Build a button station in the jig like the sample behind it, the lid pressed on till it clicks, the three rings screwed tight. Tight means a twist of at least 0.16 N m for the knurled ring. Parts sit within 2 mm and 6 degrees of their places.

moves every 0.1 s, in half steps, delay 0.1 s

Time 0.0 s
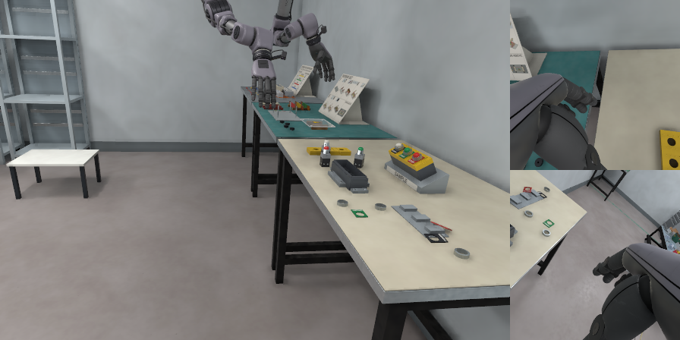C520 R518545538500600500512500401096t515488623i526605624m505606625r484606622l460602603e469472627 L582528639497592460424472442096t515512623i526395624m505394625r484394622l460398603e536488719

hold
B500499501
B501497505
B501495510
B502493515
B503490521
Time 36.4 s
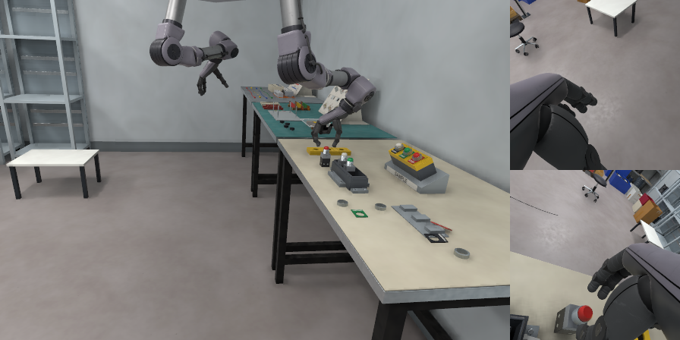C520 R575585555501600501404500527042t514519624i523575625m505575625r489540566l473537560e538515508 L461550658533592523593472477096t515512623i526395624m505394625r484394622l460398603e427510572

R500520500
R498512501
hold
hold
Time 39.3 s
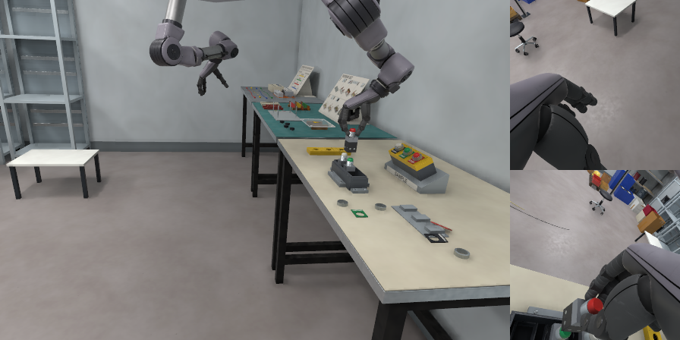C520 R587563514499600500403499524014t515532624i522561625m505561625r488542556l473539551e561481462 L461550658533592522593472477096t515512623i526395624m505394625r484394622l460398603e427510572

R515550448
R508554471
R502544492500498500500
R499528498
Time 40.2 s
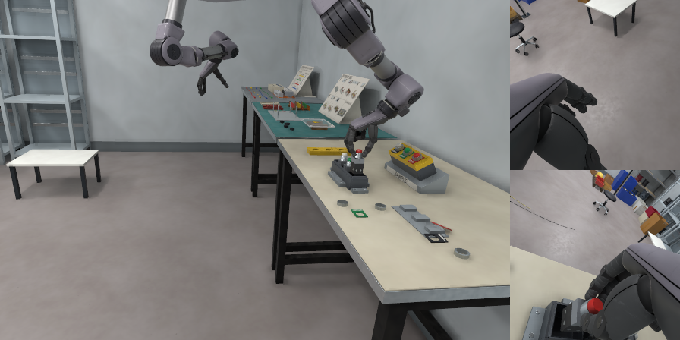C520 R590577504499600500403499523014t515532624i522561625m505561625r488543556l472540551e558487465 L461550658533592523593472477096t515512623i526395624m505394625r484394622l460398603e427510572

R500506500500504500500
R500510500500506500500
R500512500
R500512500
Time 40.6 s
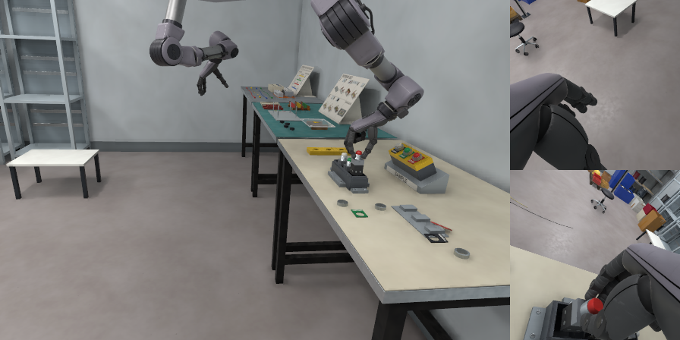C520 R590579504499600500404499526014t515532624i522561625m505561625r488543556l472540551e557488466 L461550658533592523593472477096t515512623i526395624m505394625r484394622l460398603e427510572

R500510500
R501510502
R501510502
R500512500
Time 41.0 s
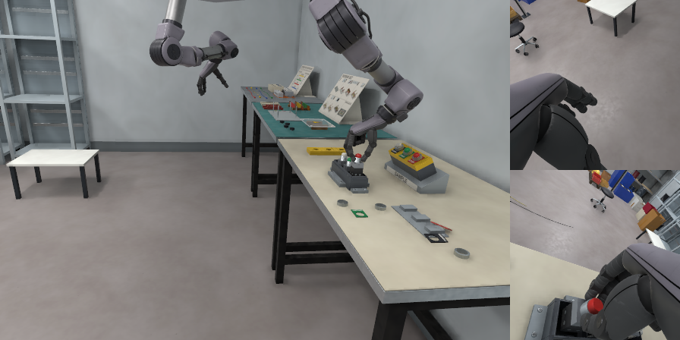C520 R590581505499600500404499526014t515532624i522561625m505561625r488543556l472540551e557491468 L461550658533592523593472477096t515512623i526395624m505394625r484394622l460398603e427510572

R499512498500500500500
R500510500
R500510500
R500510500
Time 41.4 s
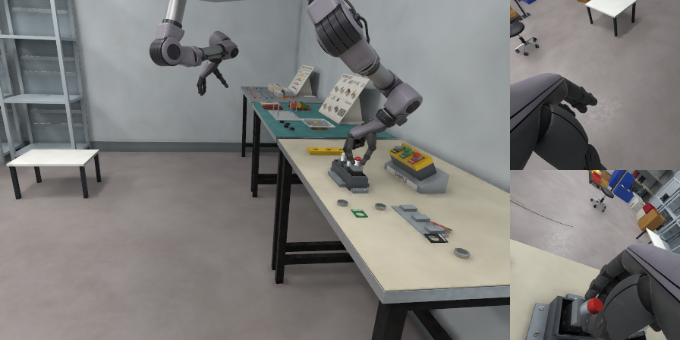C520 R590583504498600501404498526014t515532624i522561625m505561625r488543556l472540551e556493470 L461550658533592523593472477096t515512623i526395624m505394625r484394622l460398603e427510572

R500512500
R500512500
R500512500
R500510500
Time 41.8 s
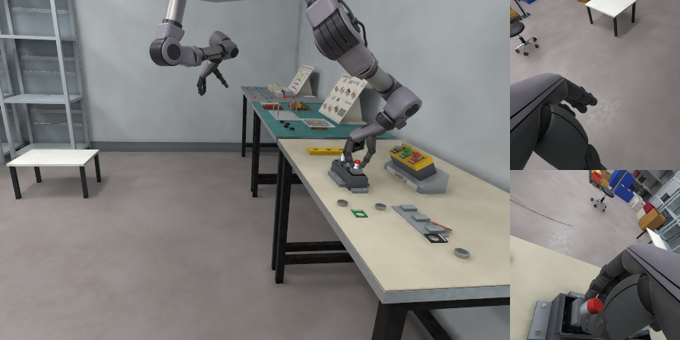C520 R590586504498600501404498526014t515532624i522561625m505561625r488543556l472540551e555494472 L461550658533592523593472477096t515512623i526395624m505394625r484394622l460398603e427510572

R500510500
R500510500
R500510500
R500508500
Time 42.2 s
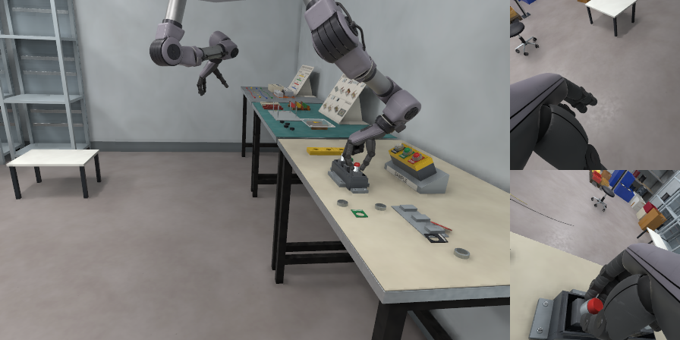C520 R590588504498600500404498526014t515532624i522561625m505561625r488543556l472540551e555496474 L461550658533592523593472477096t515512623i526395624m505394625r484394622l460398603e427510572

hold
R500500500
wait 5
Rt501508498i500496499m500496499
Rt500501500i500499500m500499500
Rt500499500i500501500m500501500
hold
Rt500499500i500501500m500501500
Rt500499500i500501500m500501500
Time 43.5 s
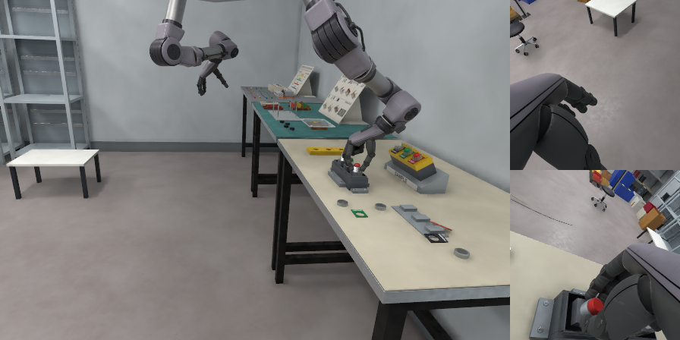C520 R590588504499600500404498526018t515530624i522563625m505562625r488543556l472540551e555496474 L461550658533592523593472477096t515512623i526395624m505394625r484394622l460398603e427510572

Rt500496500i500504500m500504500
Rt500492500i501509500m500510500r500498504l500499503
Rt500489500i501511500m500512500r500497506l501498505
Rt500492500i501509500r500497507l500498507
Rr500499506
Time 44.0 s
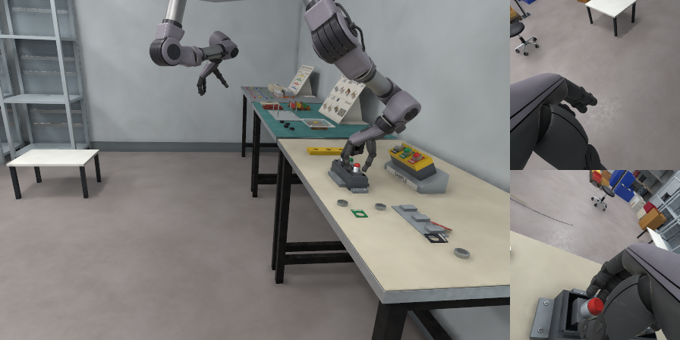C520 R590588504499600500404499526037t515521624i523572625m505573625r489540561l473538554e555496474 L461550658533592523593472477096t515512623i526395624m505394625r484394622l460398603e427510572

Rl500500504
hold
Rr500500501
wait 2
R500496500
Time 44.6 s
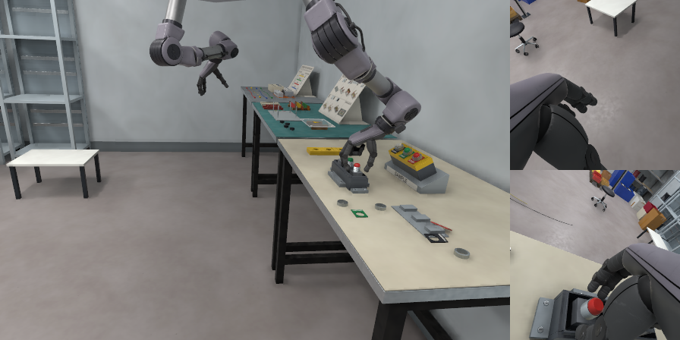C520 R590588504499600500404498526042t515518624i523575625m505575625r489540566l473538559e555496474 L461550658533592523593472477096t515512623i526395624m505394625r484394622l460398603e427510572

R500484500
R500470500501500497500
R499456498497500488500
R496450498493500478500
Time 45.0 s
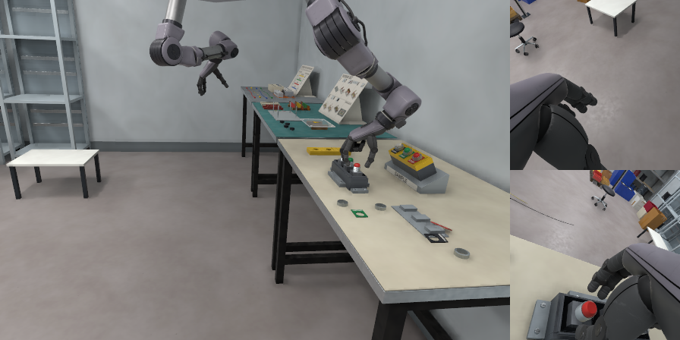C520 R590582504503600499404503526042t515518624i523575625m505575625r489540566l473538559e555491467 L461550658533592522593472477096t515512623i526395624m505394625r484394622l460398603e427510572

R494450499492500472500
R494454502492500469500
R495456503495500470500
R495462503496500474500
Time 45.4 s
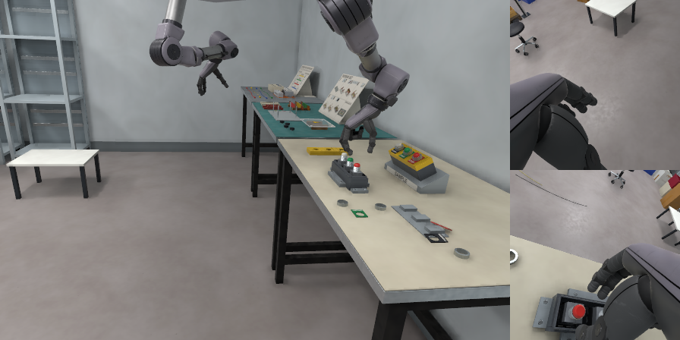C520 R590572504525597494407525526042t515518624i523575625m505575625r489540566l473538559e556476455 L461550658533592522593472477096t515512623i526395624m505394625r484394622l460398603e427510572

R497474502495500482500
R497486502498500489500
R500494500
hold
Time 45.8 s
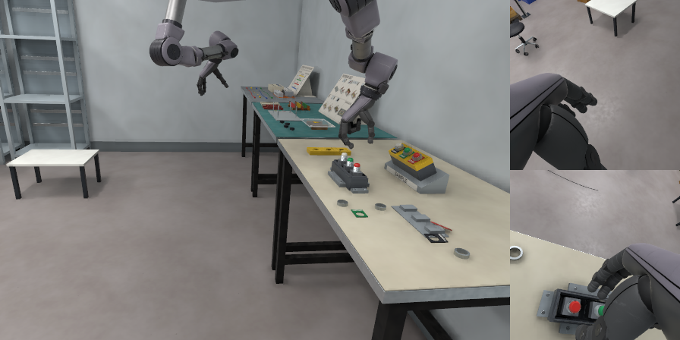C520 R590568505533594492410534525042t515518624i523575625m505575625r489540566l473538559e556471452 L461550658533592522593472477096t515512623i526395624m505394625r484394622l460398603e427510572

R500500500
hold
B497500503
B487499513
B472498527
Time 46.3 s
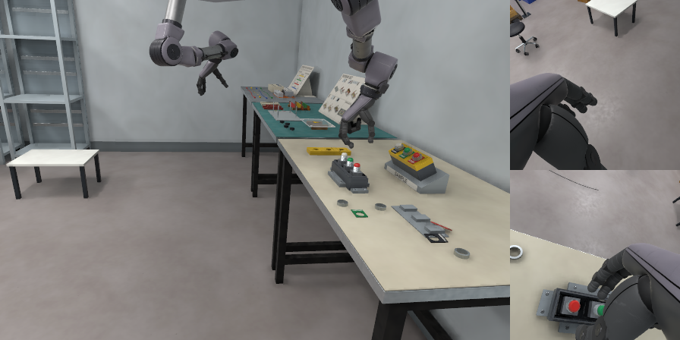C520 R590568505534594492409534525042t515518624i523575625m505575625r489540566l473538559e557470451 L460550658533592523593472478096t515512623i526395624m505394625r484394622l460398603e427510572

B457497540
B449496548
B450496548
B458497540
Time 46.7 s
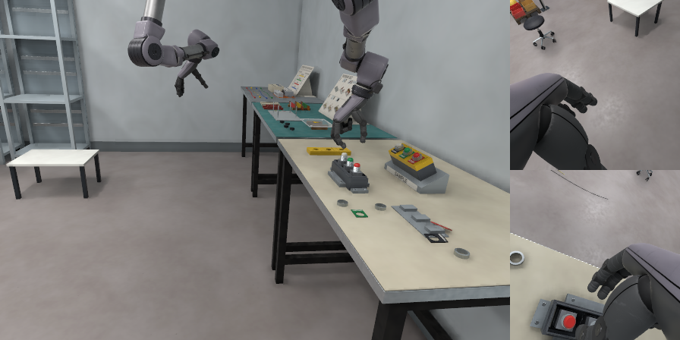C520 R582568504534594496407534513042t515518624i523575625m505575625r489540566l473538559e557470448 L435550640530592526595472489096t515512623i526395624m505394625r484394622l460398603e415510554

B471498528
B488499512
hold
hold
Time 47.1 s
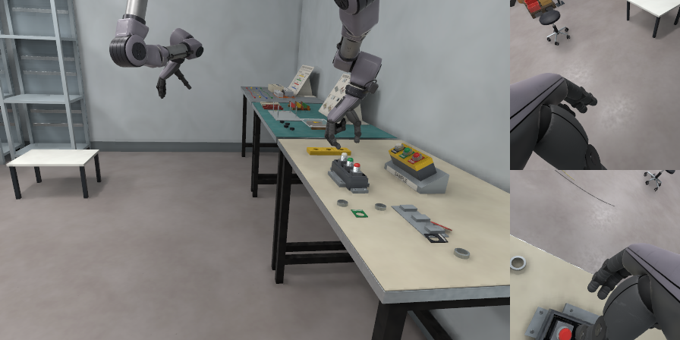C520 R579568504534594499406534507042t515518624i523575625m505575625r489540566l473538559e558470445 L423550629528591529596472496096t515512623i526395624m505394625r484394622l460398603e407510538

hold
hold
hold
R500496514t500498500i500502500m500502500
